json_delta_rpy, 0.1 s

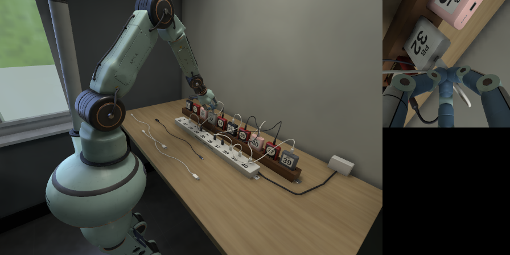R 606 123 147, 64 8 -76, 76 9 65, 0, tips 0 -7 146, 7 4 146, -7 4 146. Base. Camera -100 -619 556, 53 71 -48, 81 -58 3

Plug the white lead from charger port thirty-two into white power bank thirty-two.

{"arm": {"position": {"x": 0.0, "y": 0.0, "z": -1.1}}}
